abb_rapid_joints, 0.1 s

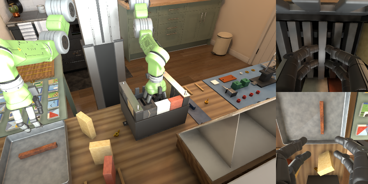R joints 25 1 42 70 118 150 -88, 480 -387 192, 0 0 -100, -100 0 0, 58, tips 18 -39 147, 18 35 147, -18 35 147, -18 -34 147. L joints -13 -11 49 56 142 114 65, 478 103 74, 0 0 -100, 1 100 0, 9, tips 18 12 145, 18 -13 145, -18 -13 145, -18 12 145. Torso joints 833. Base. Camera 979 -189 631, -71 29 -64, 39 92 -1
T_ROB_R: MoveAbsJ [25.3,1.4,42.4,69.8,117.7,150.3,-87.5], vmax, fine, tool0;
T_ROB_R: g_MoveTo 58.5;
T_ROB_R: Set_thumb [18.5,-39.1,146.9];
T_ROB_R: Set_index [18.4,35.4,146.6];
T_ROB_R: Set_middle [-18.4,34.8,146.9];
T_ROB_R: Set_ring [-18.4,-34.2,146.7];
T_ROB_L: MoveAbsJ [-13.5,-11.3,49.2,55.5,142.2,113.9,65.1], vmax, fine, tool0;
T_ROB_L: g_MoveTo 9.2;
T_ROB_L: Set_thumb [18.2,12.3,144.9];
T_ROB_L: Set_index [18.4,-12.9,145.2];
T_ROB_L: Set_middle [-18.4,-13.1,144.8];
T_ROB_L: Set_ring [-18.4,12.1,144.9];
Set_torso [833.3];
Set_base [0.0,0.0,0.0];

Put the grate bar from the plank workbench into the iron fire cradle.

T_ROB_R: MoveAbsJ [25.3,1.3,42.5,69.8,117.7,150.4,-87.6], vmax, fine, tool0;
T_ROB_R: g_MoveTo 40.1;
T_ROB_R: Set_thumb [18.5,-33.6,146.4];
T_ROB_R: Set_index [18.4,26.4,145.1];
T_ROB_R: Set_middle [-18.4,27.2,145.3];
T_ROB_R: Set_ring [-18.4,-25.9,145.2];
T_ROB_L: MoveAbsJ [-13.5,-11.4,49.4,55.6,142.1,114.1,65.0], vmax, fine, tool0;
T_ROB_L: g_MoveTo 0.0;
T_ROB_L: Set_thumb [18.2,-15.5,129.0];
T_ROB_L: Set_index [18.4,25.1,120.2];
T_ROB_L: Set_middle [-18.4,24.9,119.8];
T_ROB_L: Set_ring [-18.4,-26.5,119.1];
